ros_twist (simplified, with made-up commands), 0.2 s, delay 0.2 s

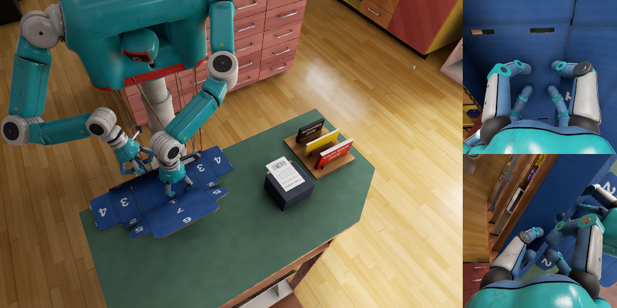R 380 -147 53, 39 30 -87, 92 -8 39, 7, tips 0 -2 124, 20 0 91, 0 19 91, -19 0 91. L 456 -68 13, 2 1 -100, 67 74 2, 48, tips 0 33 122, 27 0 121, 0 -28 121, -29 0 121. Base. Camera 1003 -132 918, -53 26 -81, 43 90 1

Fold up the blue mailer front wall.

right_twist: {linear: {x: -0.012, y: -0.004, z: 0.010}, angular: {x: 0.00, y: 0.00, z: 0.00}}
right_gripper: {position: 0.000}
right_thumb: {thumb_x: 0.000, thumb_y: 0.000, thumb_z: 0.000}
right_index: {index_x: 0.000, index_y: 0.000, index_z: 0.000}
right_middle: {middle_x: 0.000, middle_y: 0.000, middle_z: 0.000}
right_ring: {ring_x: 0.000, ring_y: 0.000, ring_z: 0.000}
left_twist: {linear: {x: 0.000, y: 0.000, z: 0.000}, angular: {x: 0.00, y: 0.00, z: 0.00}}
left_gripper: {position: 0.054}
left_thumb: {thumb_x: 0.000, thumb_y: 0.000, thumb_z: 0.000}
left_index: {index_x: 0.000, index_y: 0.000, index_z: 0.000}
left_middle: {middle_x: 0.000, middle_y: 0.000, middle_z: 0.000}
left_ring: {ring_x: 0.000, ring_y: 0.000, ring_z: 0.000}
cmd_vel: {linear: {x: 0.000, y: 0.000}, angular: {z: 0.00}}
